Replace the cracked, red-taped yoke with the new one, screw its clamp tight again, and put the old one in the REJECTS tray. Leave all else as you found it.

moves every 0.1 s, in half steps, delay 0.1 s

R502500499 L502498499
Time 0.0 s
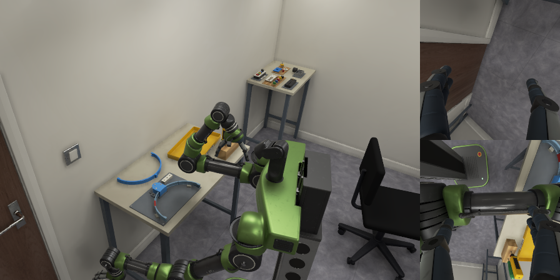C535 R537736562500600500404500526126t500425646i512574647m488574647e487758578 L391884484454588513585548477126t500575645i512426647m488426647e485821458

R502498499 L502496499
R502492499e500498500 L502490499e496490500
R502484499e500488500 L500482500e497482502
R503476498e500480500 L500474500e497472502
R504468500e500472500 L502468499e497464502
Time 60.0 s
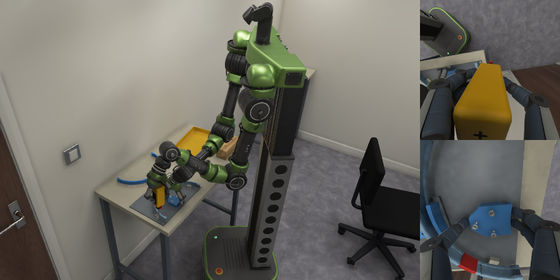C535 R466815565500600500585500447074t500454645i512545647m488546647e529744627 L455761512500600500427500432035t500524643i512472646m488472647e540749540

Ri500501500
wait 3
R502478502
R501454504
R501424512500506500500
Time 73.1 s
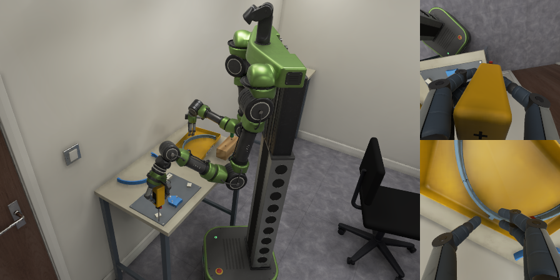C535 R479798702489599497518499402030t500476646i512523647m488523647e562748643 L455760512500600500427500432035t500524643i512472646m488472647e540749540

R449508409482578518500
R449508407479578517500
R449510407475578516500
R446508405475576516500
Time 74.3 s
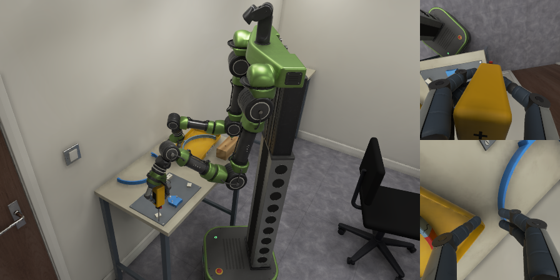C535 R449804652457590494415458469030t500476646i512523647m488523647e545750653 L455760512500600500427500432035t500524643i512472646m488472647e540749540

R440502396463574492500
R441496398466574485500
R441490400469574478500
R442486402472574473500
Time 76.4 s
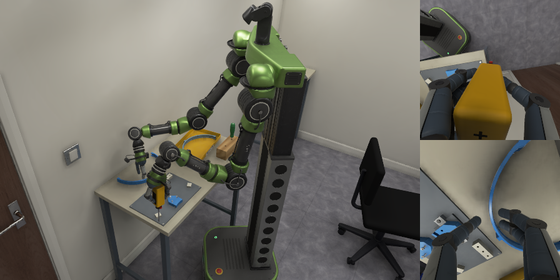C535 R418804602500600500455500589029t500476646i512522647m488522647e493732639 L455761512500600500427500432035t500524643i512472646m488472647e540749540

R502568502t500510497i500492498m500492498
R502548502t500520491i500484494m500484494
R502526502t500503499i500497499m500497499
Rt500492504i500505503m500506503
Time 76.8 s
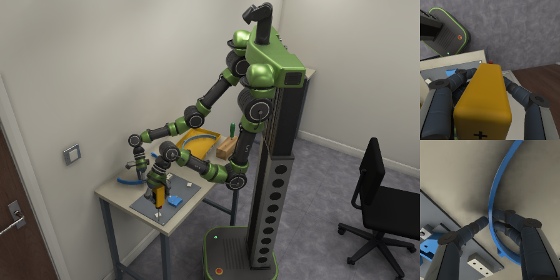C535 R418815602500600500455500589003t500491641i512511643m488511643e489729638 L454761512500600500427500432035t500524643i512472646m488472647e540749540

Rt500488506i500508504m500509504
Rt500492503m500506502
Rt500498501m500502501
Ri500500499
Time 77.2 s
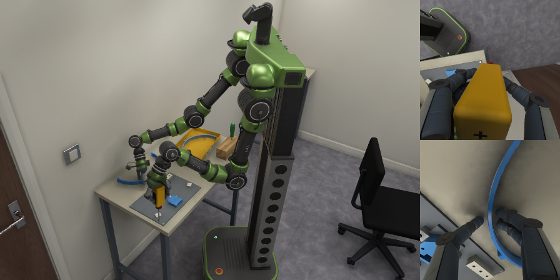C535 R418816602500600500455500589022t500480646i512518647m488519647e489729638 L455761512500600500427500432035t500524643i512472646m488472647e540749540

Rm500499500
hold
hold
Ri500500501
hold
R503498503
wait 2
Rt500506500i500494500m500494500
hold
Rt500506500i500494500m500494500
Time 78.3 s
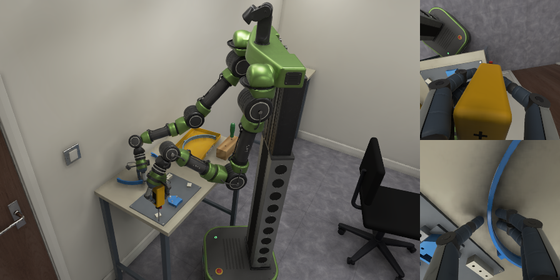C535 R418816602500600500455500589018t500482646i512517647m488517647e489729638 L455761512500600500427500432035t500524643i512472646m488472647e540749540

Rt500506500i500494500m500494500
Rt500506500i500494500m500494500
Rt500506499i500494499m500494499
R504488501t500508496i500493497m500493497
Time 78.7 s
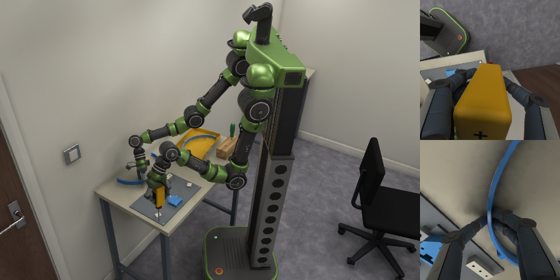C535 R418816602500600500455500589005t500489646i512510647m488510647e489729638 L455761512500600500427500432035t500524643i512472646m488472647e540749540

R504472501t500523487i500482491m500482491
R502444502t500535475i500472483m500472483
R502414502t500537471i500469480m500469480
R504386501t500536472i500468480
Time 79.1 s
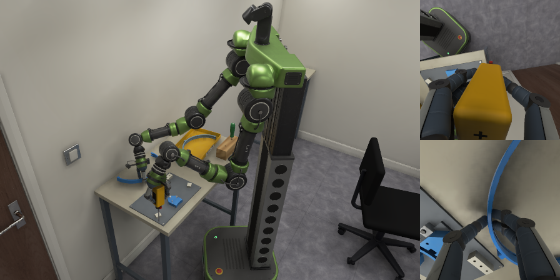C535 R418812602500600500455500589000t500491645i512509647m488509647e491731639 L455761512500600500427500432035t500524643i512472646m488472647e540749540

R506366499500498500500t500535474m500468480
R521374491495488503500t500534476
R544402478486468511500t500533476i500467479m500466479
R570444464478450519500
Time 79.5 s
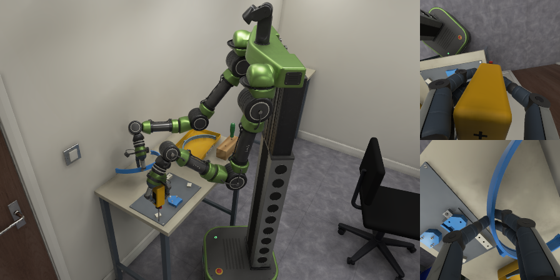C535 R419791601499600499453501588000t500493643i512510647m488510647e496734640 L455760512500600500427500432035t500524643i512472646m488472647e540749540

R586480454471440527500
R592502451472436531500
R590514454475434534500
R585516457478434538500
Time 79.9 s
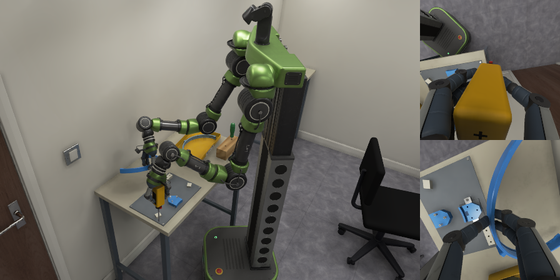C535 R431785594487598482427503569000t500493643i512510647m488510647e508741641 L455761512500600500427500432035t500524643i512472646m488472647e540749540

R576518463482434541500t500533477i500466479
R567518471489434541500
R558518477495434542500
R548518485501434543500
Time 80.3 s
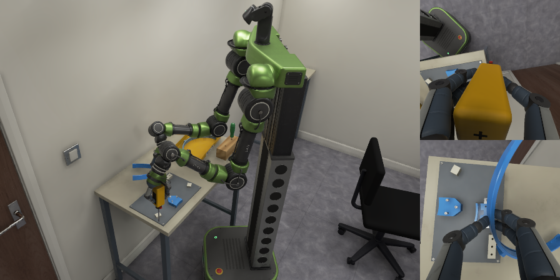C535 R444788586475590464407489535000t500493643i512510647m488510647e522746644 L455761512500600500427500432035t500524643i512472646m488472647e540749540

R539518491506434544500
R532518497510434545500
R525520503514434544500
R520520508516434544500t500532478i500466478m500466478
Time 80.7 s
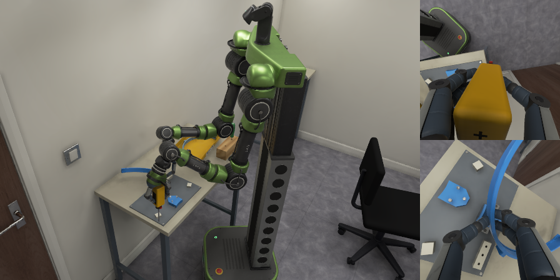C535 R451791584469584455407464497000t500493643i512510647m488510647e530748645 L455761512500600500427500432035t500524643i512472646m488472647e540749540

R513520512520436543500
R511518514524436542500
R509514514525438542500
R512510516529436539500
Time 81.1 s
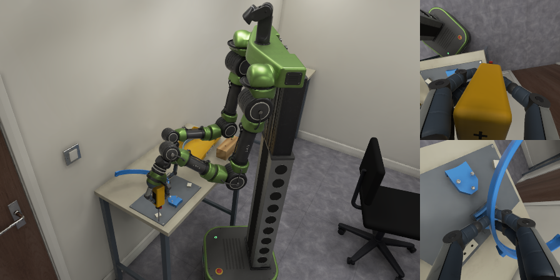C535 R454795585466581451427445459000t500493643i512510647m488510647e535749647 L455761512500600500427500432035t500524643i512472646m488472647e540749540

R514508515534436535500
R514502515537436531500
R516498515540436524500
R516492517545438517500
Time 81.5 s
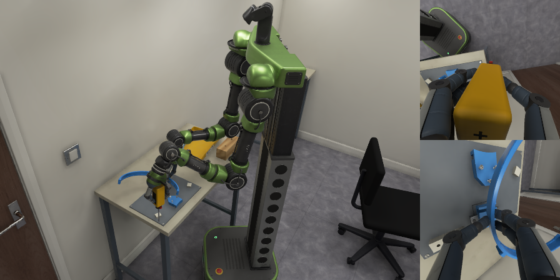C535 R455797587467583454462444426000t500493643i512510647m488510647e538749648 L455760512500600500427500432035t500524643i512472646m488472647e540749540

R518486515547438510500
R519480512549438501500t500531479m500465477
R521474512550440495500
R521472512551440489500
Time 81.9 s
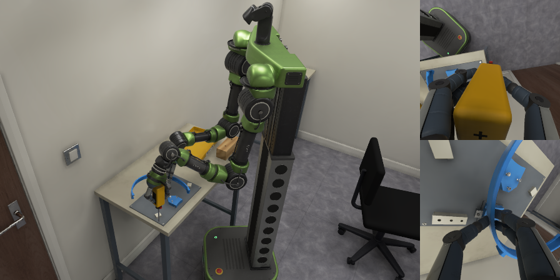C535 R458795590477592468498466406000t500493643i512509647m488510647e537749646 L455761512500600500427500432035t500524643i512472646m488472647e540749540

R521472514550440483500
R519492512543444480500
R517530511535452480500
R514564507526466486500
